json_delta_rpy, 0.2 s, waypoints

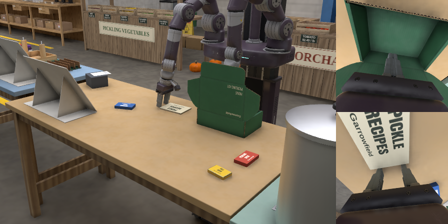R 358 -295 15, 2 -19 -98, 100 9 0, 50. L 363 105 120, 16 -3 -99, 0 100 -3, 0. Base. Camera 1668 922 662, -69 -62 -36, -67 74 0

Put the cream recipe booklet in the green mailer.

{"right": {"position": {"x": 5.3, "y": 48.1, "z": 0.5}, "rotation": {"roll": 0.3, "pitch": 0.0, "yaw": 0.0}}, "left": {"position": {"x": 0.6, "y": -0.2, "z": -0.2}, "grip": 0.05}, "base": {"forward": 0.8, "left": -0.6, "turn_left": 0.0}}
